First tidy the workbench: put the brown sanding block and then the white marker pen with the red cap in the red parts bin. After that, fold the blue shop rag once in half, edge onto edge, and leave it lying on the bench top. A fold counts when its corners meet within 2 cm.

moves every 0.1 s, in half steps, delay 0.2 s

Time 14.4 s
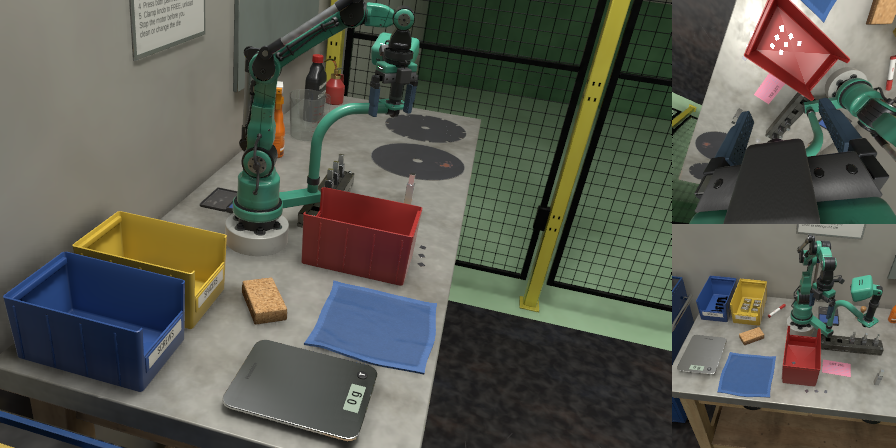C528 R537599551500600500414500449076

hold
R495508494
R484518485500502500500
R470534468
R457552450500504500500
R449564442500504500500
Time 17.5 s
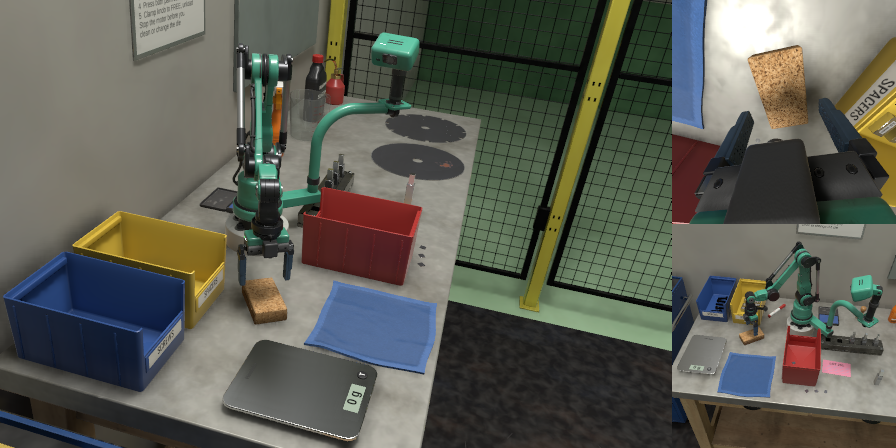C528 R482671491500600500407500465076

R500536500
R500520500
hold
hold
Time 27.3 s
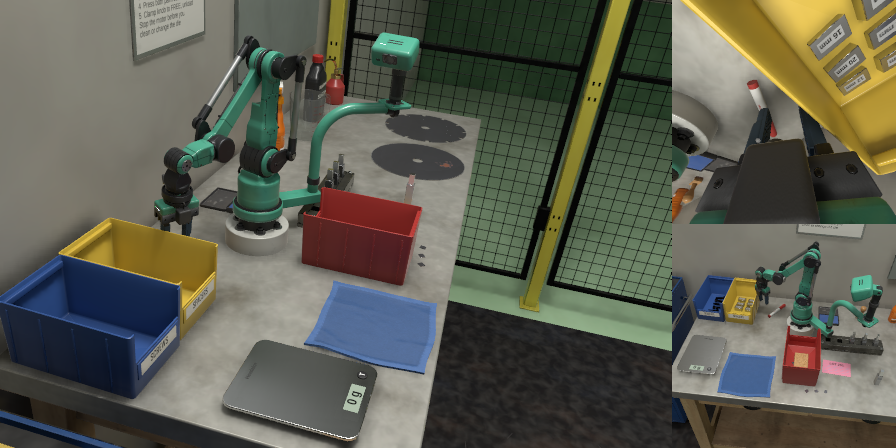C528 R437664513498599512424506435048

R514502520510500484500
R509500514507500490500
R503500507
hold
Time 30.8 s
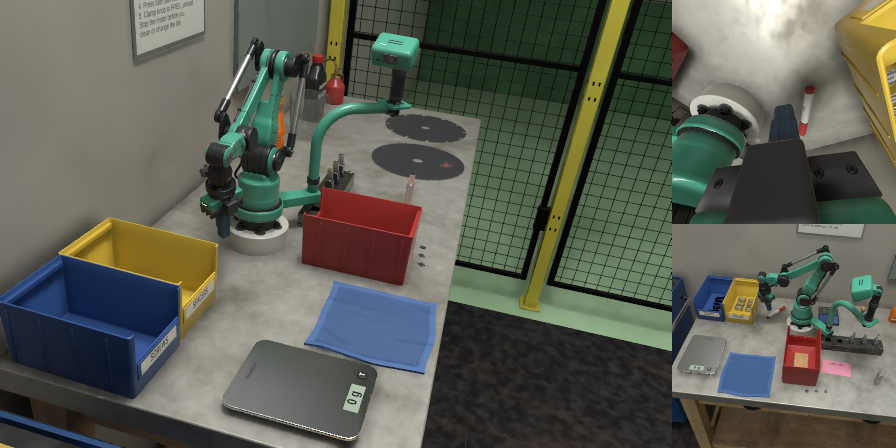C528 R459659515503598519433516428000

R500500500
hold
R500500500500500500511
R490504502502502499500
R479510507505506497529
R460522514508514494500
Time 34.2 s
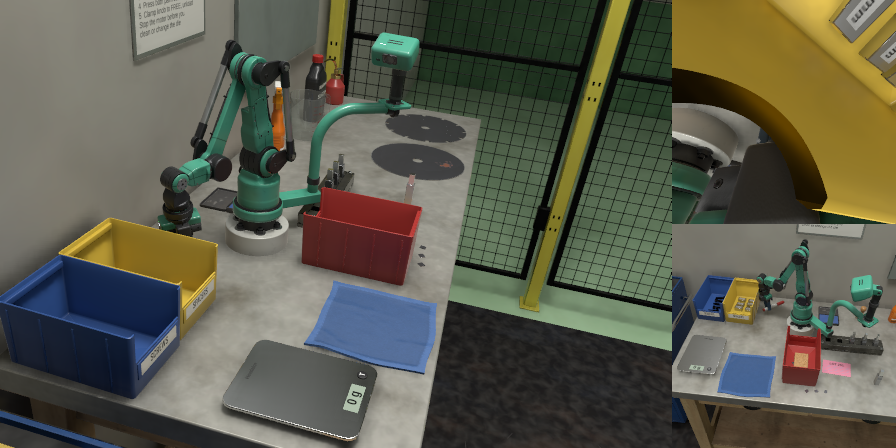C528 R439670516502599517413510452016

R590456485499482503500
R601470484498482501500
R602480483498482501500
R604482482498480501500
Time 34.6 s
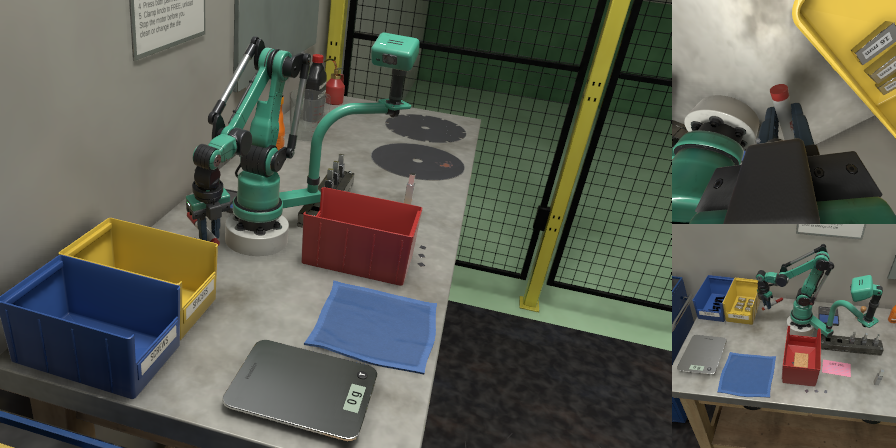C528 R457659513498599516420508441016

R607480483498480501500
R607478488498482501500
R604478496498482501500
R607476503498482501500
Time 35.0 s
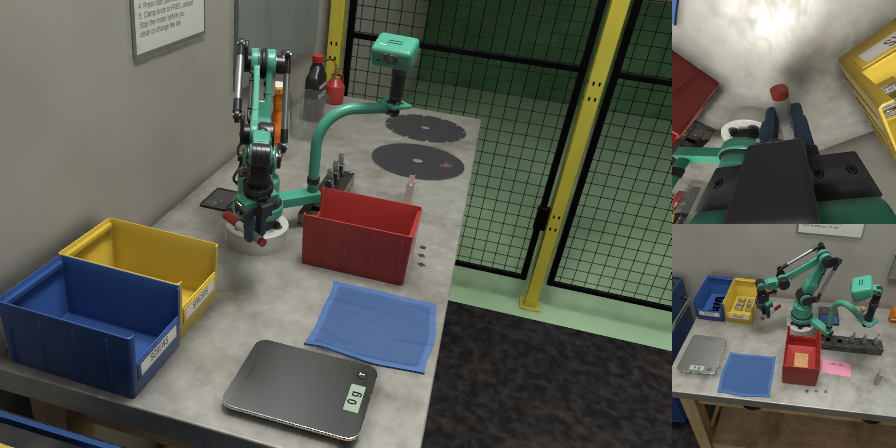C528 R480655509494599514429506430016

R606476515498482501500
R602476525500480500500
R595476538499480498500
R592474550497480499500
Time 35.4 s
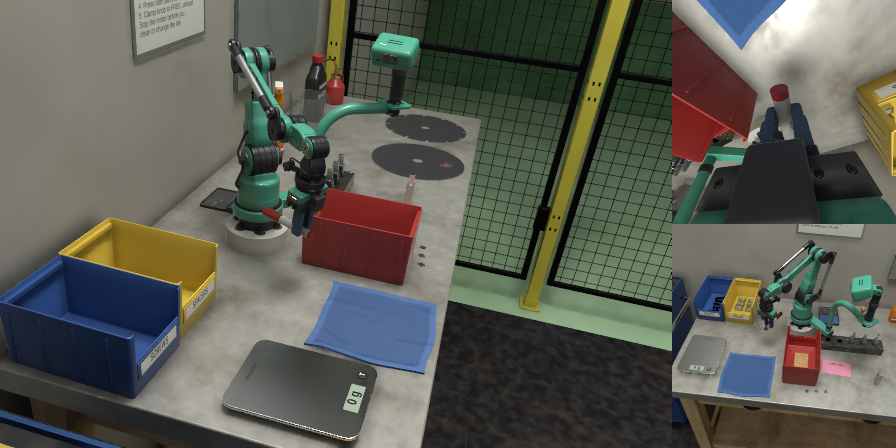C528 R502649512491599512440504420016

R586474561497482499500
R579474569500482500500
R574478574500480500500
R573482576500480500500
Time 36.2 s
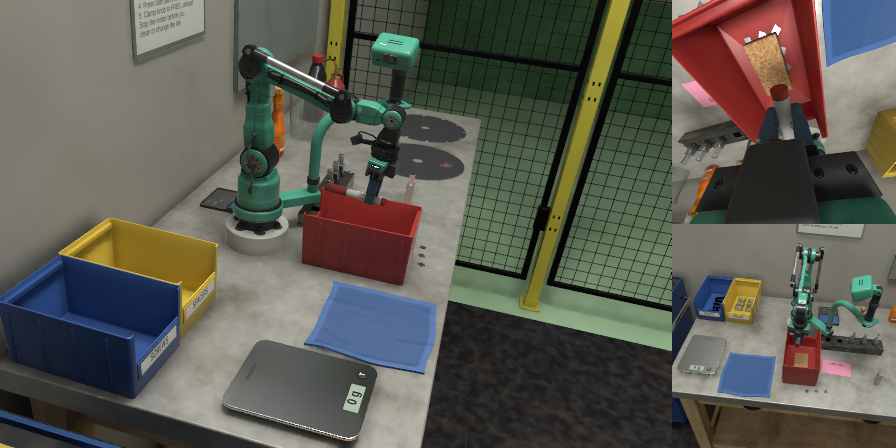C528 R535646540487599505466500406016

R504596503500486500500
R500588500
R500568500
R500544500
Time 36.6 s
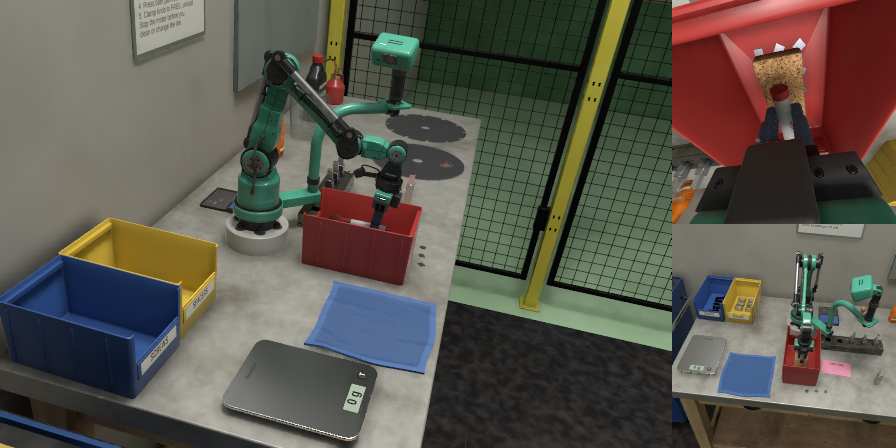C528 R536667541487599503476500403016

R500524500
R502512499500500500512
hold
hold
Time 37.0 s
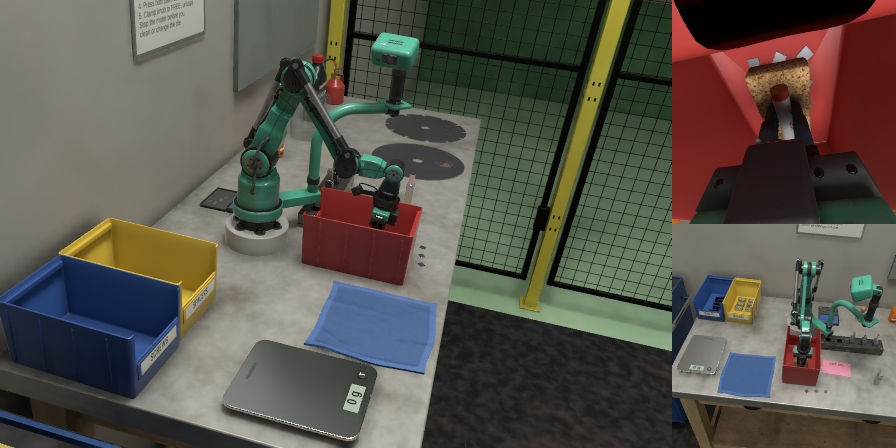C528 R536673541486599504476500403016

R500508500
hold
hold
R500488500
R500468500
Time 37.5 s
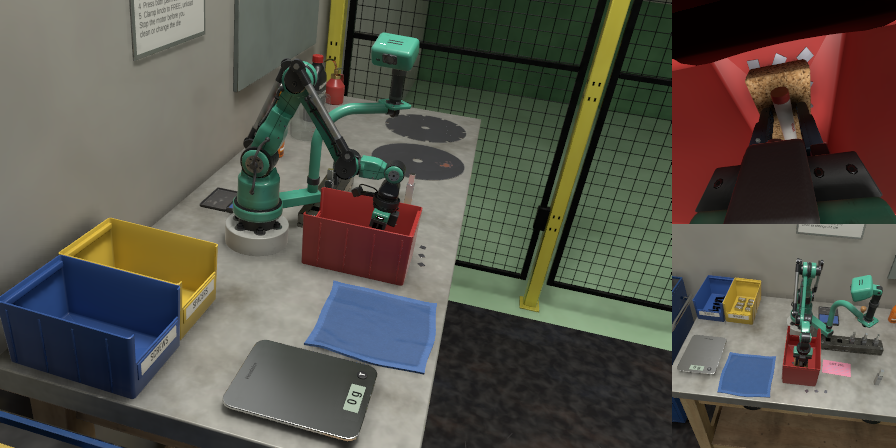C528 R537674541487599503476500403027

R500438500499512498500
R500412500497524499500
R500400500497536499500
R502398495496546497500
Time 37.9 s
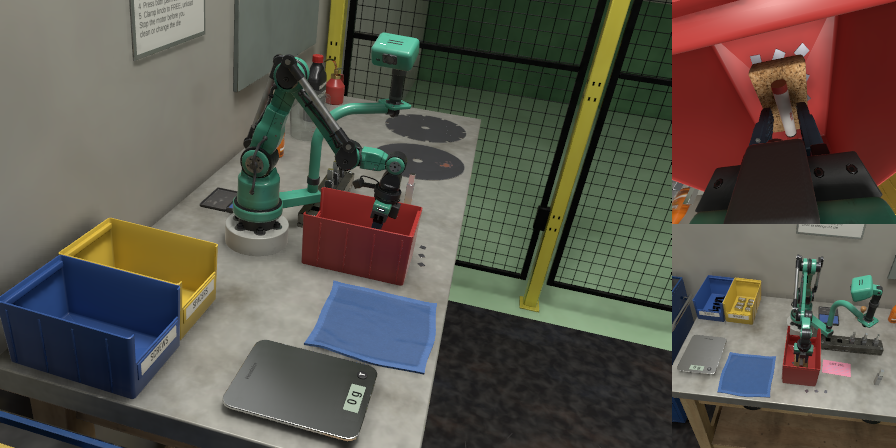C528 R537664541488599504470500405028

R511414473495550498500
R524434447495550498500
R533474425496550497500
R536512412496550497500
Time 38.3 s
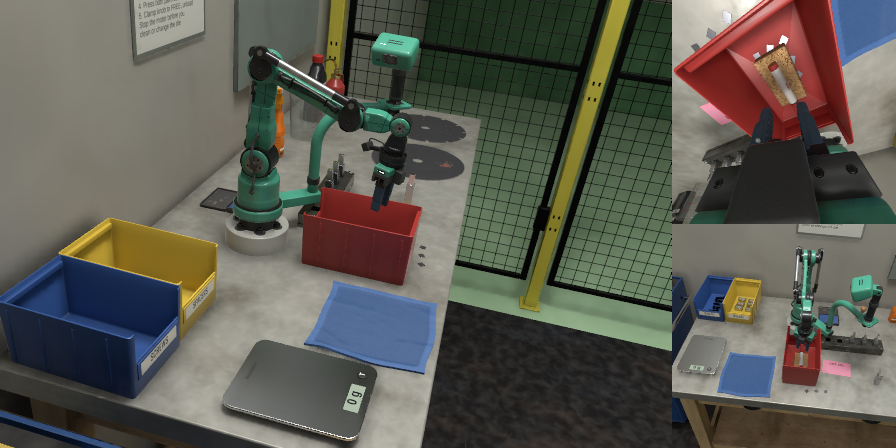C528 R539644537490599504440498420028

R537530410495550498500
R537536410494550496497
R539538409494550496500
R538538412495548498500
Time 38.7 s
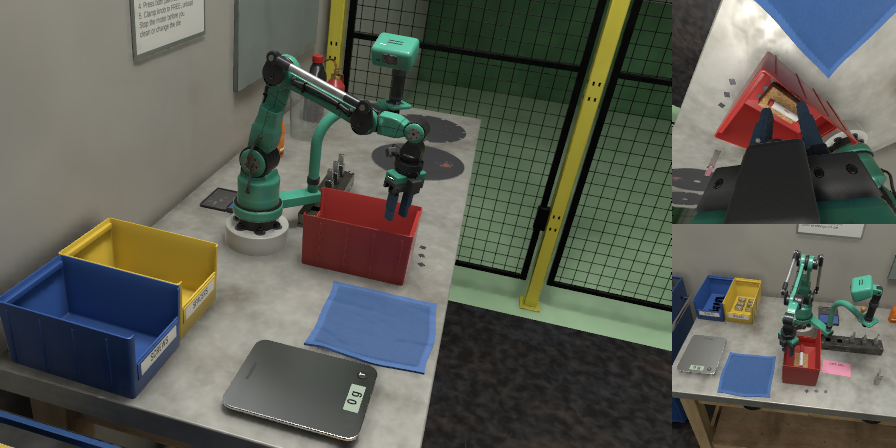C528 R546646518494600505414497449028

R537538410496548497500
R537536410496548495500
R538536412494548496500
R537538414495548498500
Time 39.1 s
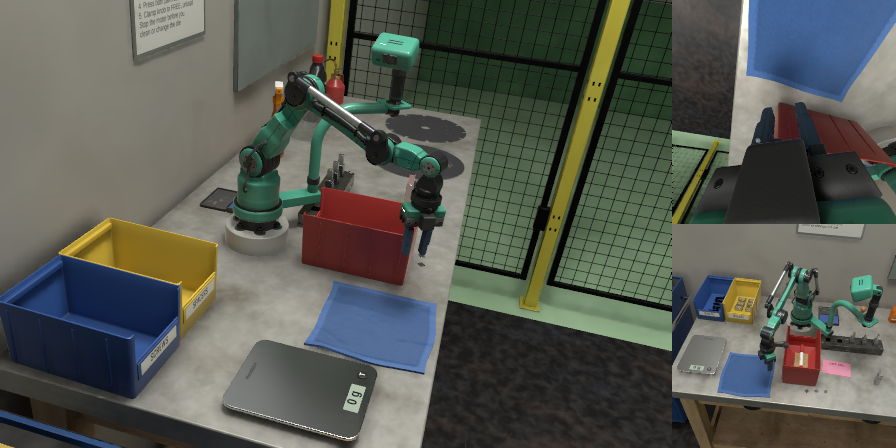C528 R555655498497600503401498484025

R532536426496542497500
R526532442496534497500
R515526466497520499500
R506522489
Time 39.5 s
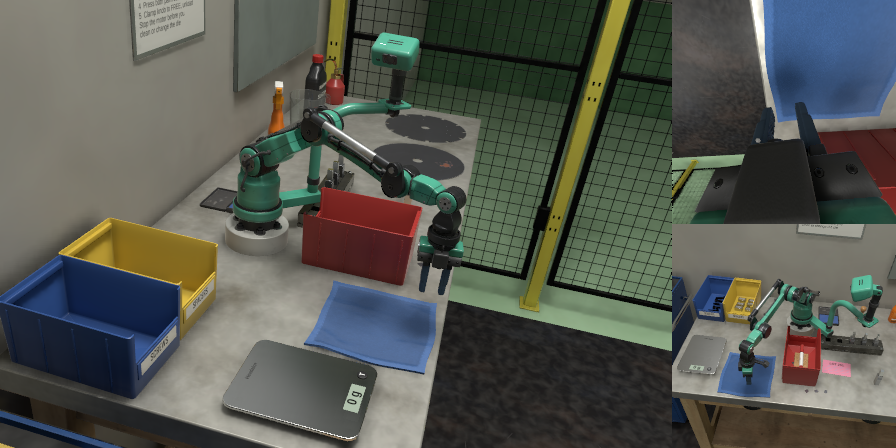C528 R562663481500600501402499518025

R502512499
R501504502
hold
hold
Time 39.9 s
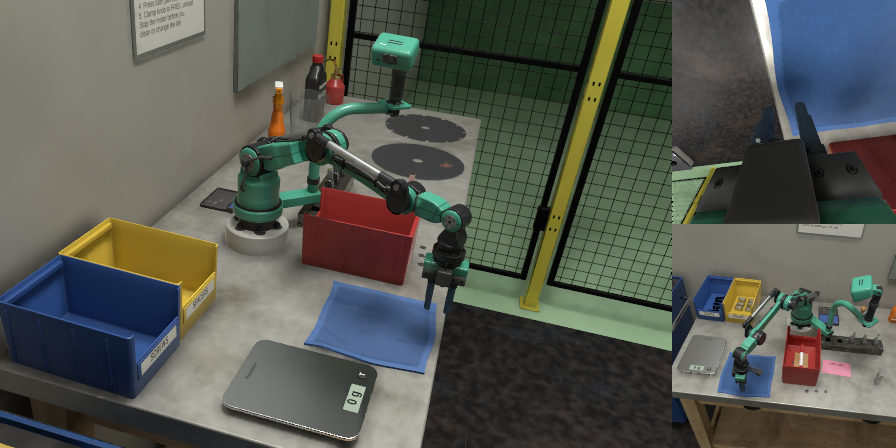C528 R563667478500600500403500523025

R500516500
R500534500
R500550500
R500560500
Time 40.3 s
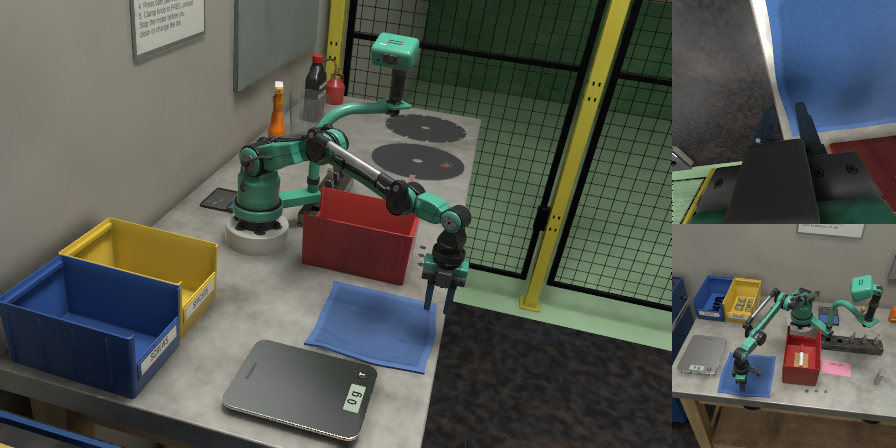C528 R563669478500600500403500523025

R500552500
R498534501
R500516500
R500506500
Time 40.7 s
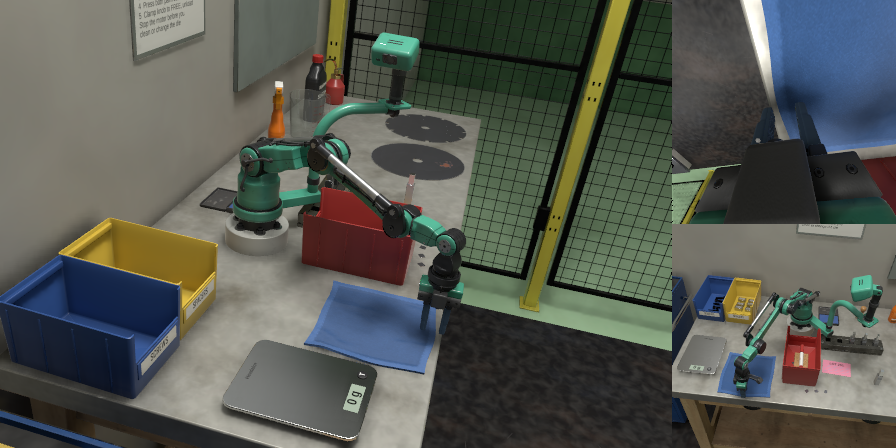C528 R563680478500600500403500523025

hold
hold
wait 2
R500502500
R500504500
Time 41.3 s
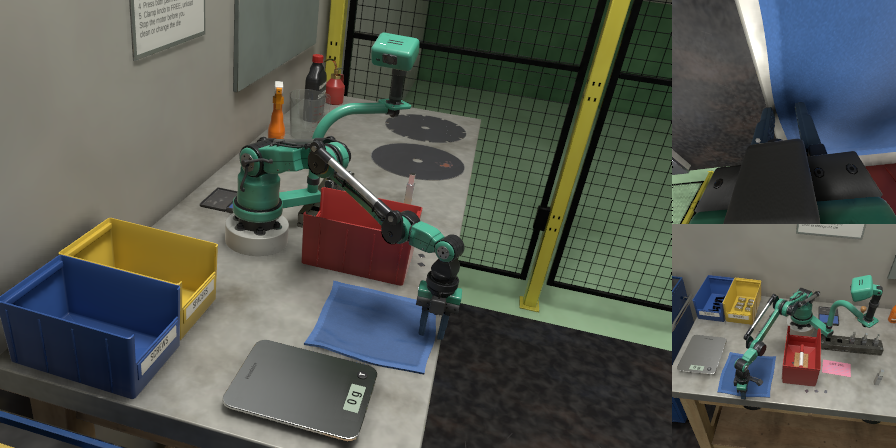C528 R563682478500600500403500523025

R500504500500500500490
R500504500500500500490
R500504500500500500490
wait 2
R500504500499500498493
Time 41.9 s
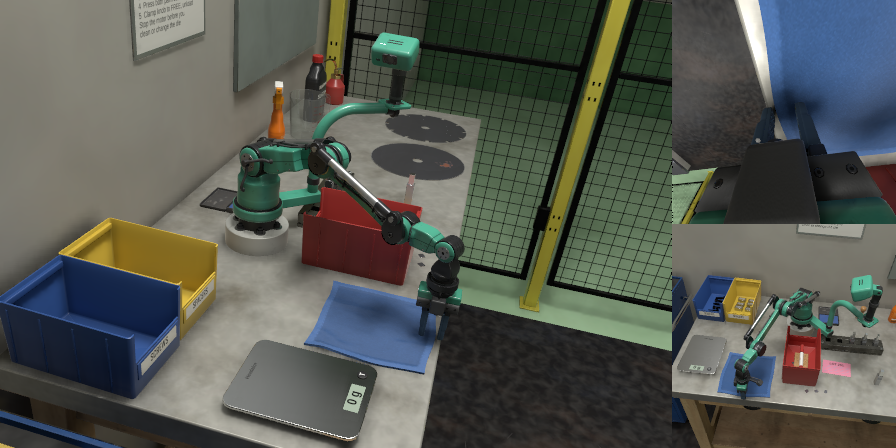C528 R563682478499600500403499523019

R502504499499500498493
R502504499
hold
hold
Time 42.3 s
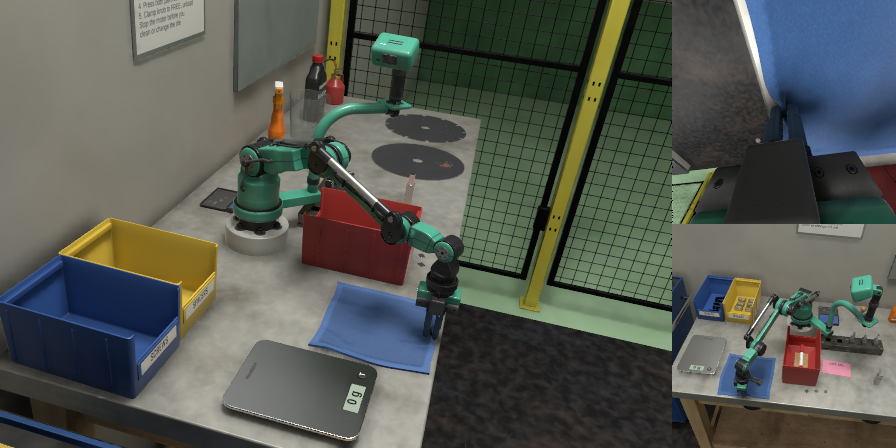C528 R563682478500600500403500523006

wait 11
R500506500
hold
R502504499500500500495
hold
hold
hold
hold
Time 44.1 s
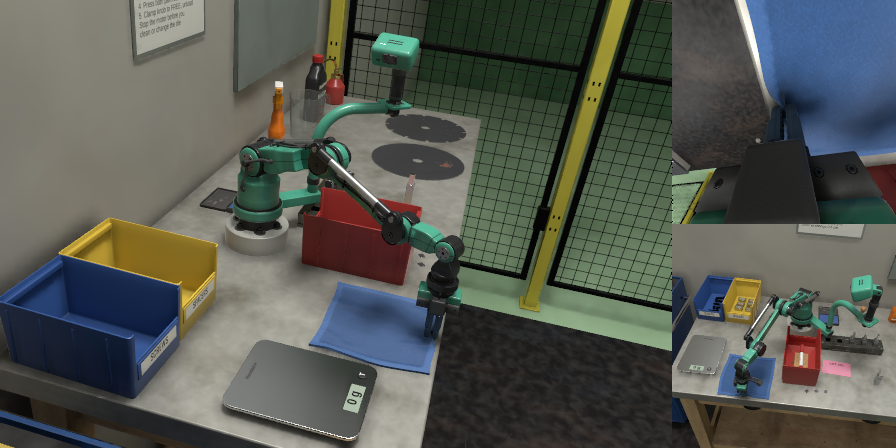C528 R563682478499600500403499523004

hold
hold
R500500500500500500500
hold
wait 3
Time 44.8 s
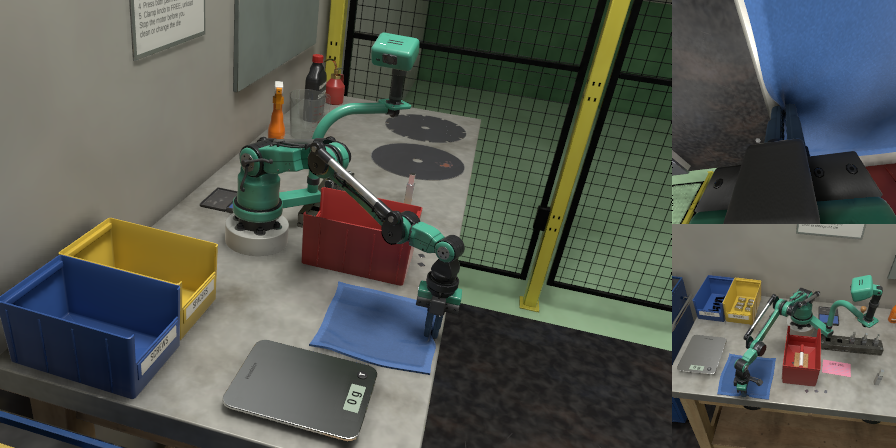C528 R563682478499600500403499523004

R500500500
hold
hold
hold
R500500500500500500520
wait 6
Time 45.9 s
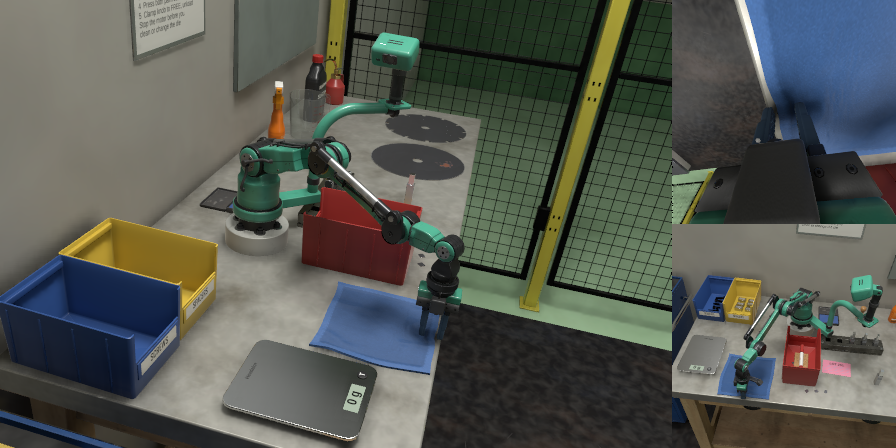C528 R563682478499600500403500523024

R500492500
R500482500
R500478500
R500480500
R500488500
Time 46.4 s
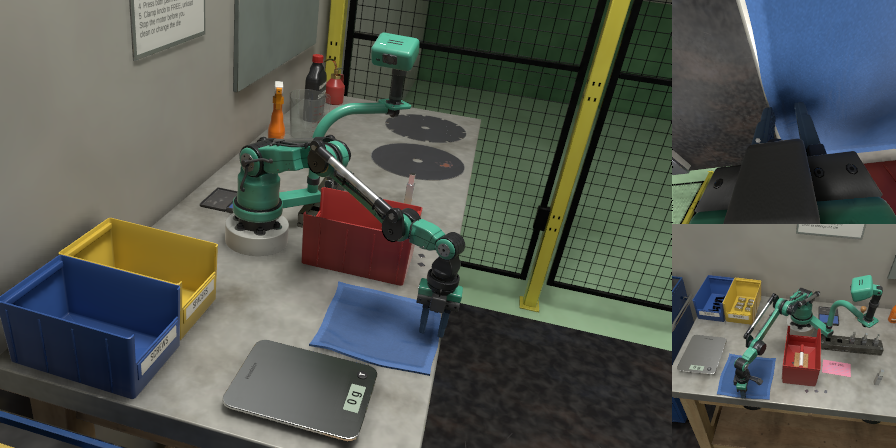C528 R563679478499600500403499523024

hold
hold
R512506497501500497500
R524512495
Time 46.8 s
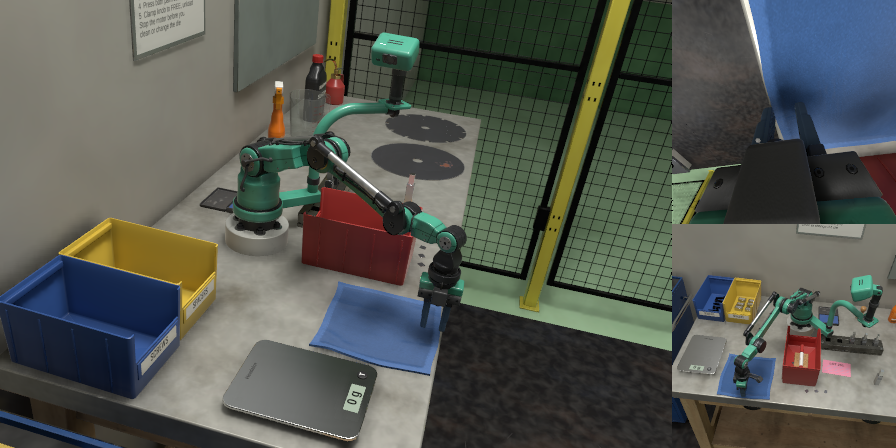C528 R563677478499600500403499523024

R516520497
R504526498
R500518500
hold
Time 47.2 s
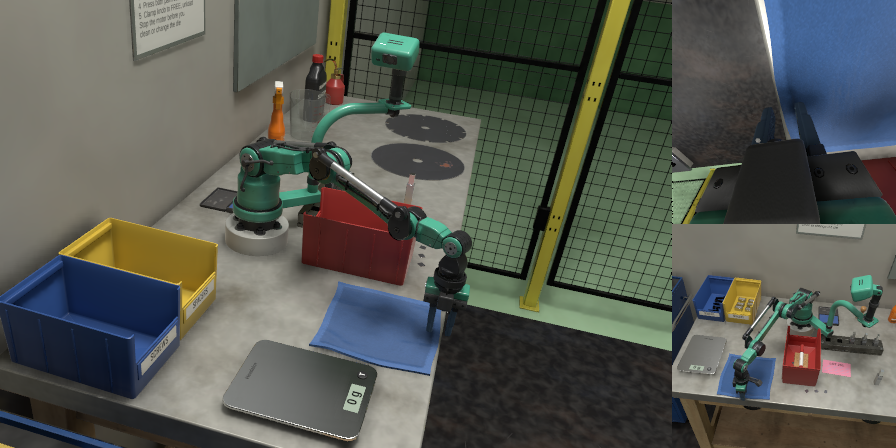C528 R566680477501600500403500523024

R500500500
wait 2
R500502500
R500504500
hold
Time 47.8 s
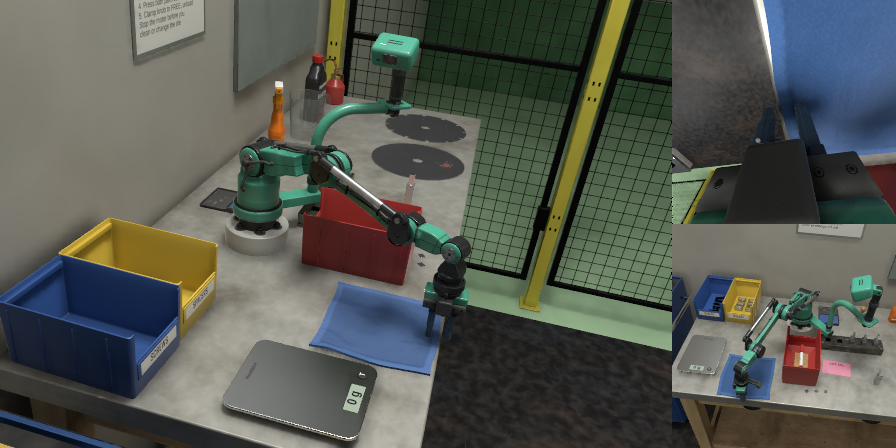C528 R566682477501600500403500523024

R500504500500500500476
hold
hold
hold
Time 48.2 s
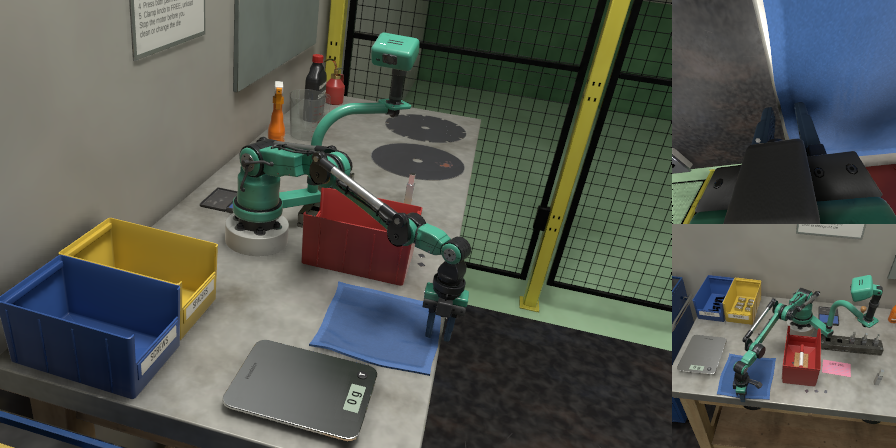C528 R566682477500600500403500523012

hold
hold
R498502501500500496500
R495498503498500490500
R488492503496502482500
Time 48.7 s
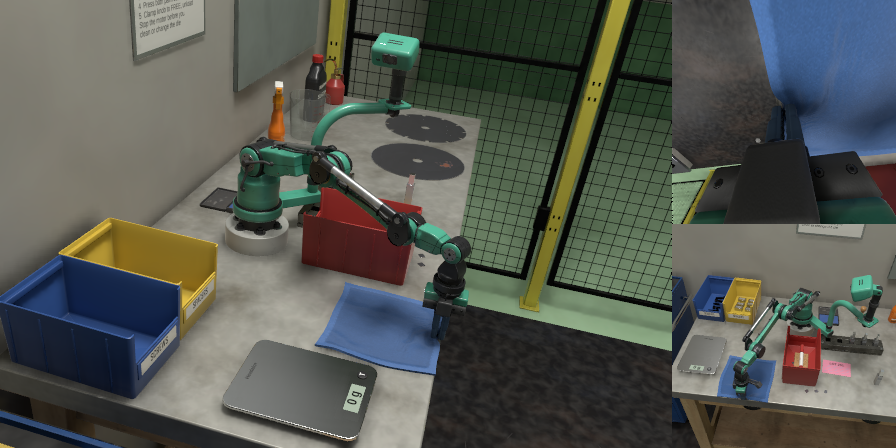C528 R566682477501600500403501523003

R480484505495502476500
R474480506494500472500
R470478507494500472500
R459476510494500472500
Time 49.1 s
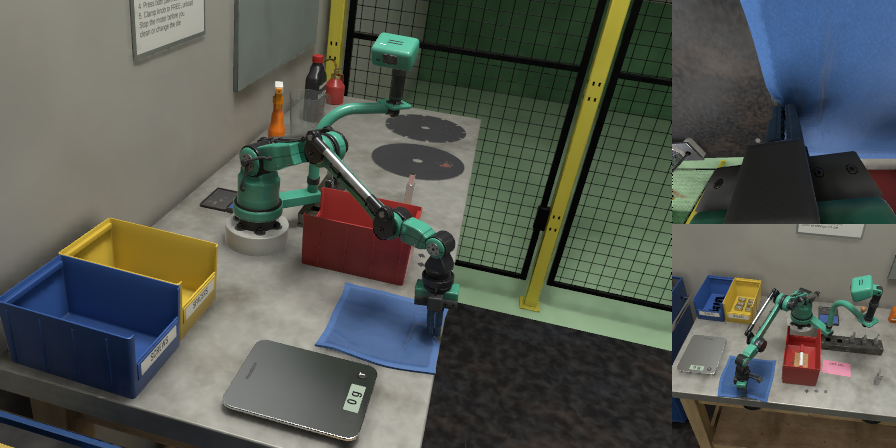C528 R563679478516599497404516524003

R450476512493500475500
R459482510496500482500
R475490507498500490500
R486496504
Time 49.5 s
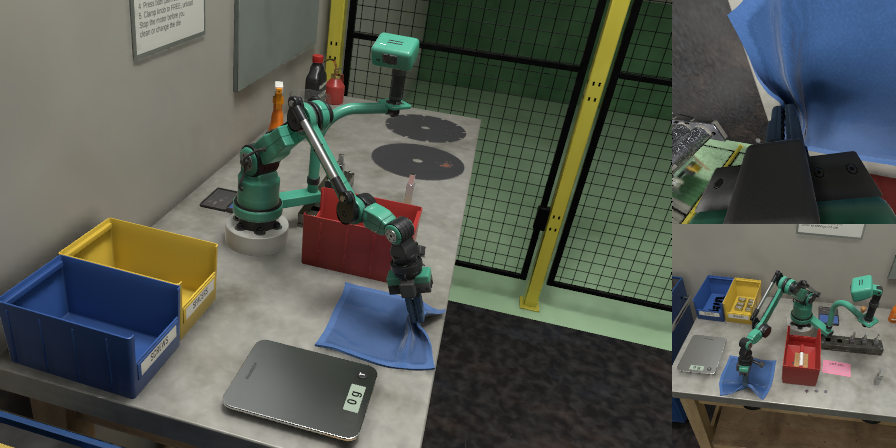C528 R554674480535593492409536522003

R496500500499500498500
hold
R500500500
hold
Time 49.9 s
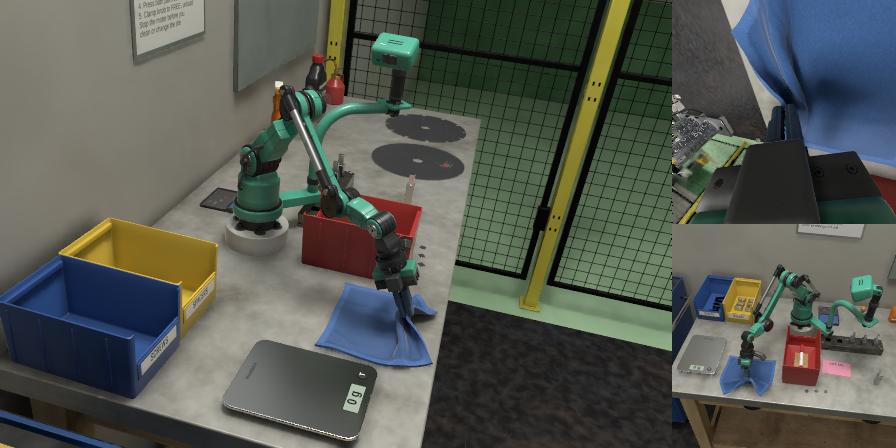C528 R551673481538592491411539522003

hold
R510504498502500504500
R520508495502500510500
R530512493504498518500
R540516490507498523500
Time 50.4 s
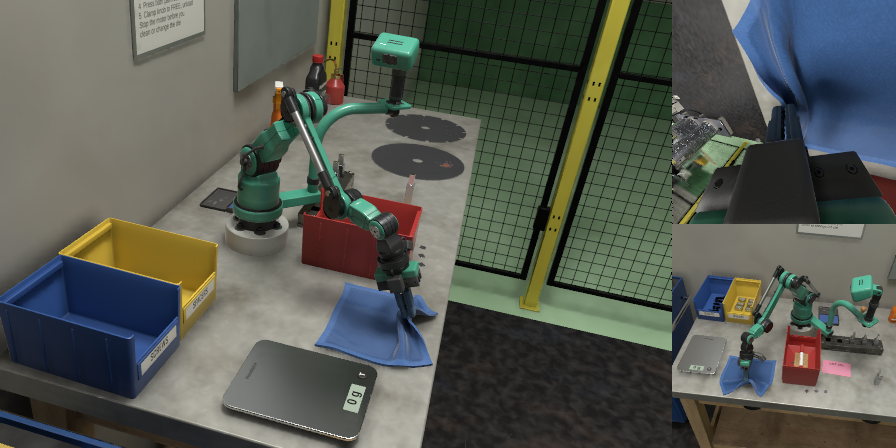C528 R553674480535593492409536522003

R540516490507500525500
R537516489506500526500
R535518490506500526500
R530516493506500526500
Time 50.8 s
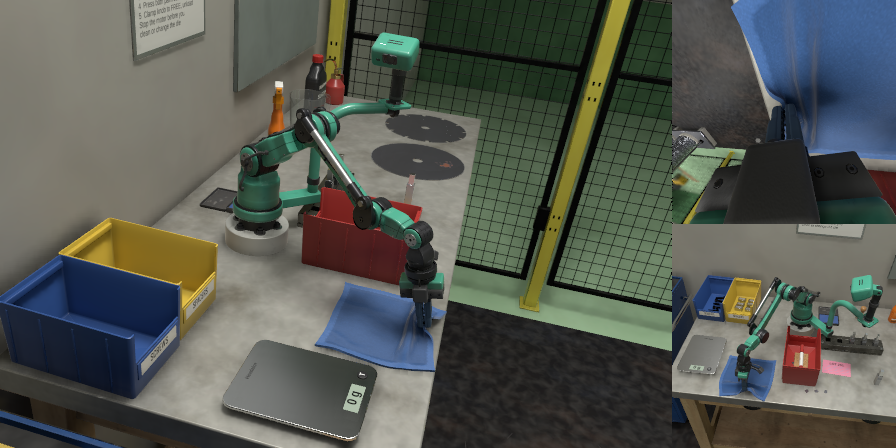C528 R562678478516599497404517523003

R522512496505500520500
R513508499503500512522
R504504500501500506500
hold
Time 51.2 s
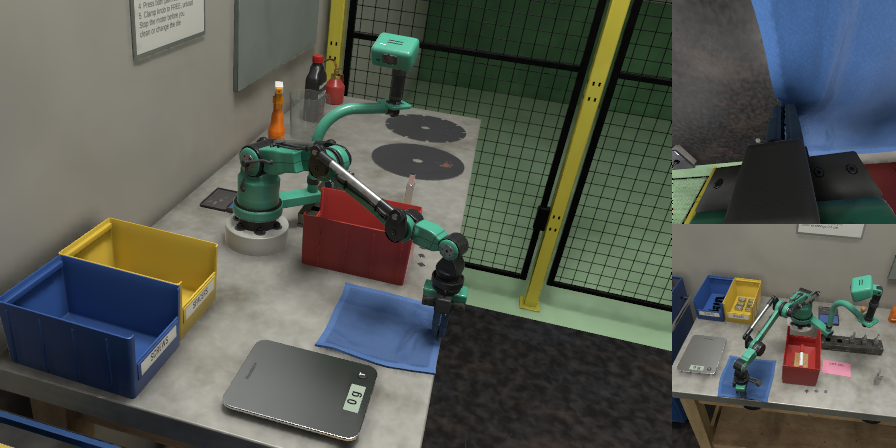C528 R567681477501600500403501524003

hold
R502498499
R500488500
R498474501
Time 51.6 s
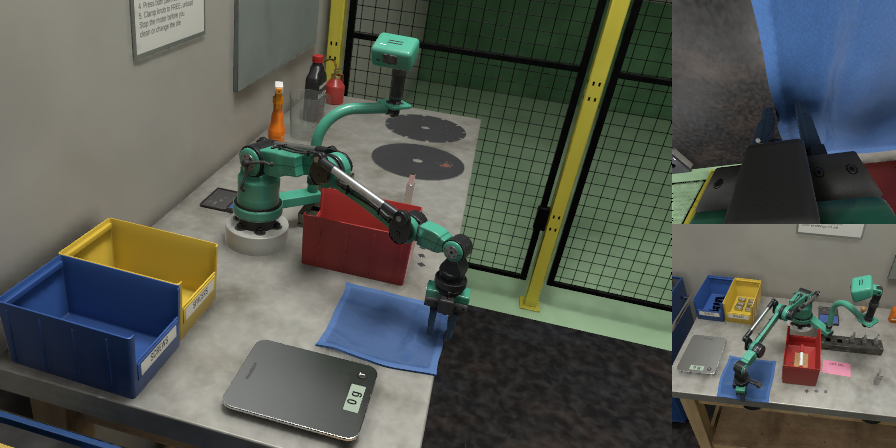C528 R567680477500600500403500523025

R492454502
R484442503
R484452503
R488466503
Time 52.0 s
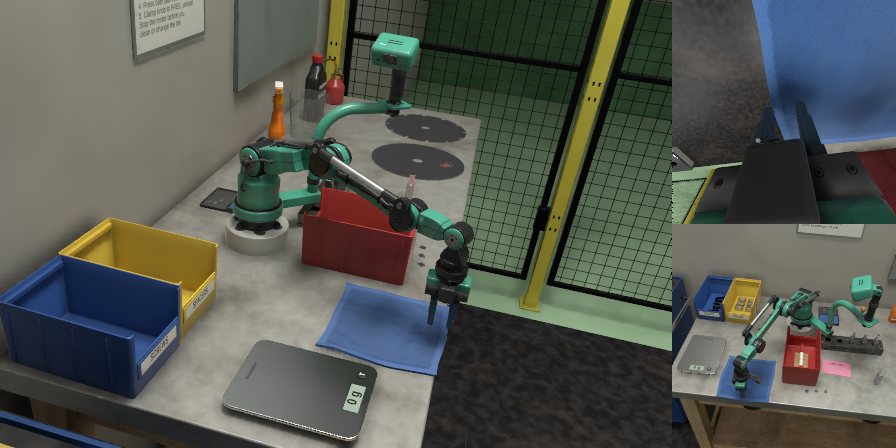C528 R565671477500600500403500523025

R494484501
hold
R500500500
hold
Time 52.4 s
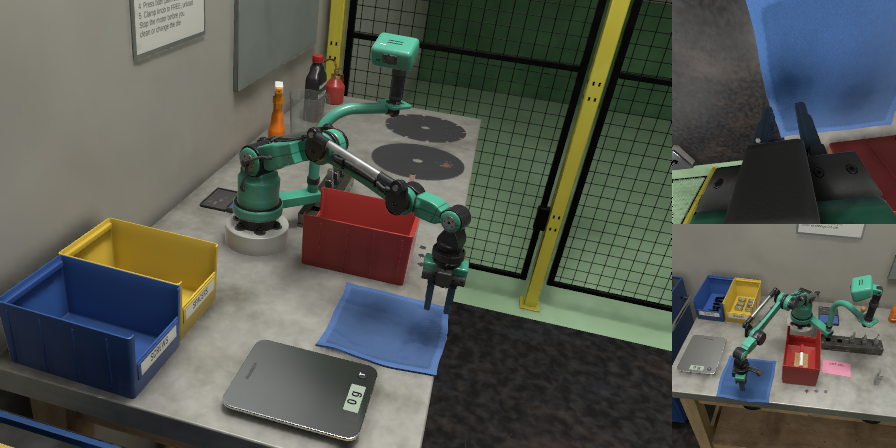C528 R563667478500600500403500524025

R498500501
R486500504
R470500507
R445500515
R420500522501502502500
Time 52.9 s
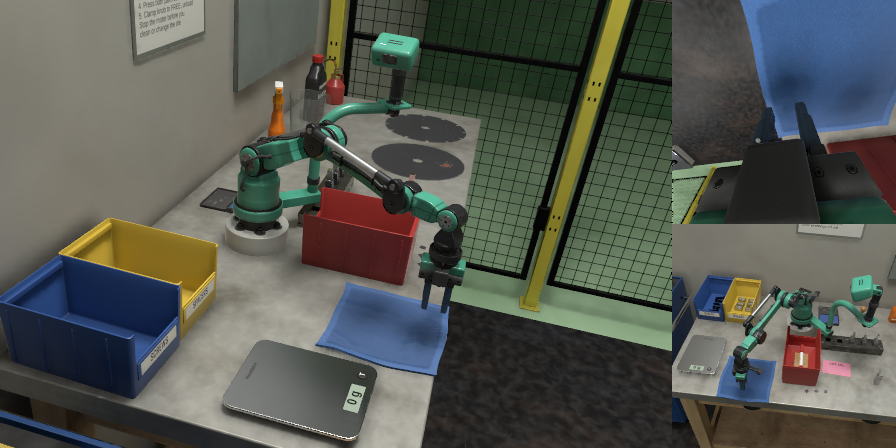C528 R560667479500600500403500524025

R407500523
R404502525500502500500
R404502525
R404502525
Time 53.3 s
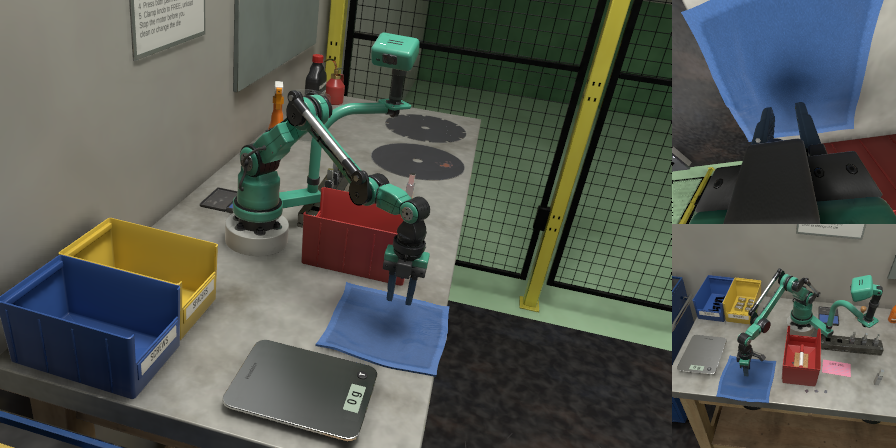C528 R541667484500600500403500525025

R409508523501502502500
R417516521
R445526515
R473534508
